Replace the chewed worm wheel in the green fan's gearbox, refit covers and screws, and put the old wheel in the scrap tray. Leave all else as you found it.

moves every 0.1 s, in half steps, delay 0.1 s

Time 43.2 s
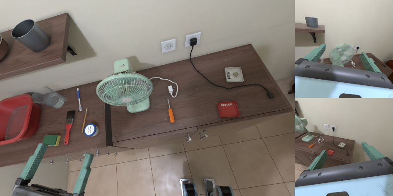C565 R651589251464529589585472544110e683650195 L439575257519508598597510480110e418646191

hold
B500501500
B501503501
B503506502
B504510504
B505513505
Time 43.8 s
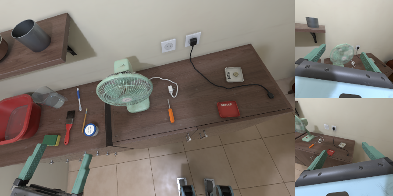C565 R649589251463529588585472544110e681650196 L438575257519508598597510480110e417646191

B506516505
B507519506
B508522507
B509525508
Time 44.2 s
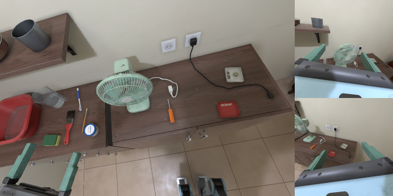C565 R641589256462529588584472546110e674650200 L430575258517508598598510482110e409646191

B510527509
B510529510
B511531511
B512533512
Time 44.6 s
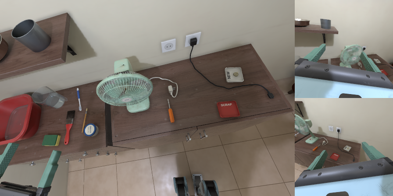C565 R627589262459529587583472548110e661650208 L415575259515508599598510485110e397646191

B513535512
B513536512
B514537512
B514538513
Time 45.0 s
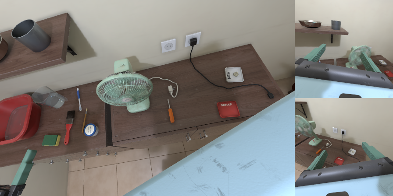C565 R608589270456529585581472551110e644650217 L397575259511508599599510488110e381646191

B514539513
B514539513
B514538513
B514538513
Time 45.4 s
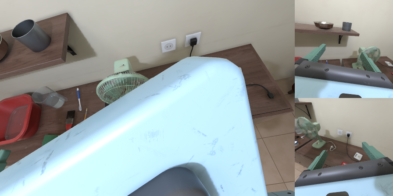C565 R587589278453529583579472554110e625650226 L376575258507508599599510492110e363646190

B514538513
B513537513
B513536512
B513535512
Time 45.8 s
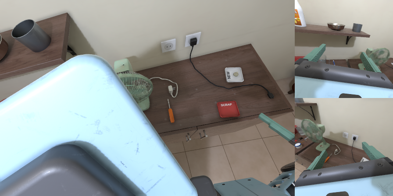C565 R565589285450529581577472558110e606650235 L356575257503508600599510496110e346646188

B512533511
B511531511
B510529510
B510527509
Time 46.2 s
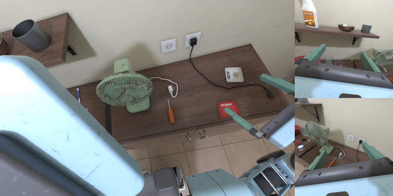C565 R546589291447529580575472560110e589650242 L338575255500508600599510500110e330646186

B509525508
B508522507
B507519506
B506516506
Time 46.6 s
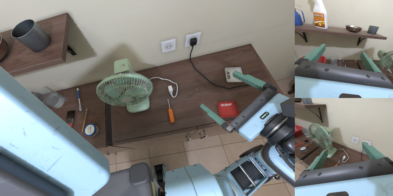C565 R532589294445529578573472562110e576650247 L324575253497508600599510502110e319646184

B505513505
B504510503
B503507502
hold
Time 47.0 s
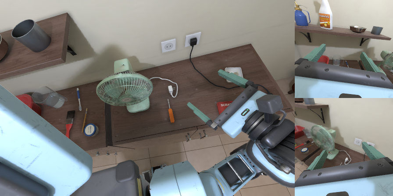C565 R524589296444529577572472563110e569650249 L317575252496508600599510504110e313646183

hold
hold
hold
hold
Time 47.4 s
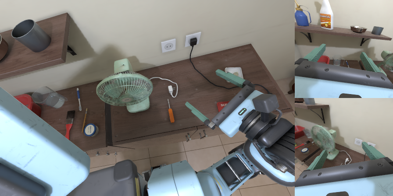C565 R524589296444529577572472563110e568650249 L317575252495508600599510504110e312646183

hold
hold
hold
Re494502510
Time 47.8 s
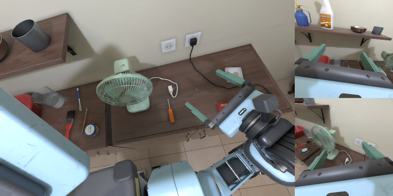C565 R524589296444529577572472563110e568650249 L317575252495508600599510504110e312646183

Re486504528
Re479504540
Re477502544
Re475500544
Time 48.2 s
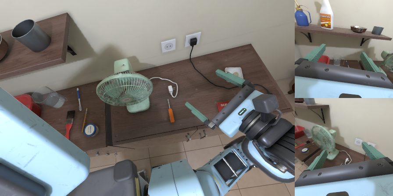C565 R524589296444529577572472563110e565650255 L317575252495508600599510504110e312646183

Re475498544
R498500500e473496544
Re473494544
R488496502496496504500e473490546 L516498510500508504475
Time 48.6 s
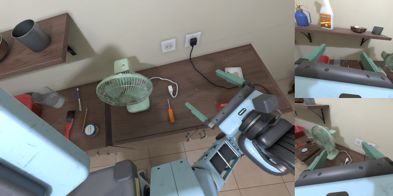C565 R523589296444529577572472563110e559650264 L317575252495508600599510504110e312646183

R464486508488488514500e483484538 L558490535504526514500
R442478513480480520500e496476526 L595486555506542522500
R432472511476478518500 L611488557508550522500
R432468505476480512500 L617490548510552520500
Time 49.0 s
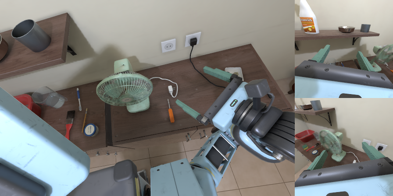C565 R514586298433530568567487573110e556647273 L331573261517506598596522482085e310643184

R432464499478482506500 L621492538510552518500
R434460493480486502500 L622494528510552516500
R436458489480490496500e540408509 L624498520512552512500
R442462489482492492500 L616502514512550506500
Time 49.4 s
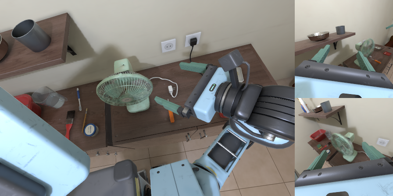C565 R500578297425539553559502581110e563633275 L357571269553503585579536450085e307637189

R454468491486496492500 L592504509510542502500
R464474490488500492500 L574504503506534498500e503502544
R468476488490502490500 L566502501506530496500
R470476490490506490500e490426520 L560504503506526494500
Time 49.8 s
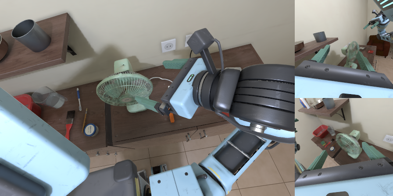C565 R490572295427550547558508581110e570612275 L377572270575499566561540431085e305634197

R472476492490508488500e471436540 L552506507502522494500
R470478492490508488500 L546506507502522492500
R468474492490512486500 L546510511500520488500
R464472492488520480500 L550516517498518484500
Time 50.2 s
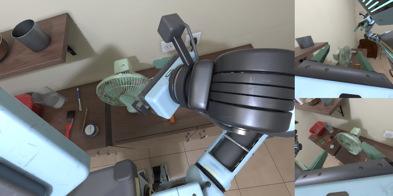C565 R484567294435560547564509577110e564597282 L389573272585493552550538422085e308637208

R464470496488528478500e438400527 L544522529496514482500
R464472504488534480500e446398509 L533528542492508480500
R468476512488536482500e440412507 L523540552488500482500
R466482524488538482500e442420501 L513554564486492484500
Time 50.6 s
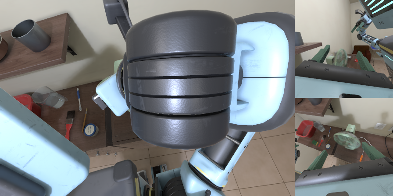C565 R476561294457574552580505560110e551576289 L398579279588483545548528417085e315645216

R463492543484540484500e452430493 L503566574484486488500
R461504561482542486500e454442493 L495578578482482492500
R461522575482536488500e450468507 L491588578480482498500
R461534585482528492500e448492521 L491592576480482504500
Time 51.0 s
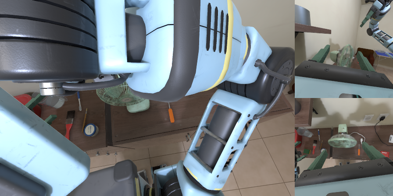C565 R468560304482584551595500532110e539561289 L398594295581482556558513420085e321653216

R463550588480522494500 L493598572482484508500
R465560586482516496500 L493600568484486510500
R467566580484508498500 L495602566486490514500
R471572576486504498500 L501602562488494518500
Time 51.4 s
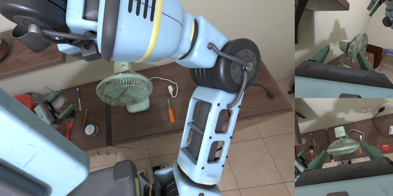C565 R460571323494591540599499517110e528562294 L397616311575495566566507425085e324657215

R475578572486504498500e480518514 L509600562490500520500
R477584568486502500500e488502504 L519598564492504520500
R481584564488500500500e486510508 L533588564494512518500
R483588560488498500500e478526518 L549578563498520518500
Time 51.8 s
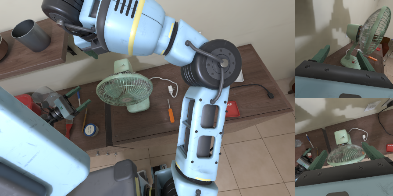C565 R454588339496595529599500514110e523566298 L400638325576510565564512424085e329660222

R483596556488498500500 L567566563502526516500
R487598552490500498500 L583552557506532512500
R492572536494500498500 L597540545506538506500
R496528514 L604526535506540502500
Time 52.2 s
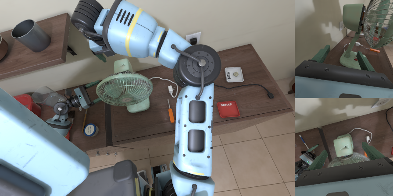C565 R451608351497598521599500515110e517574302 L416651338587517546543519412085e343659238

L612516519506542500500
L614514504504542498500
L584510497502530498500
R500502500 L536506498
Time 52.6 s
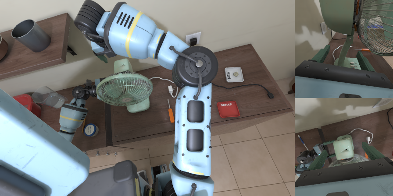C565 R451610351497598521599500515110e516576303 L441655341598514517514523404085e364653256

L502502500500502500500
hold
hold
hold
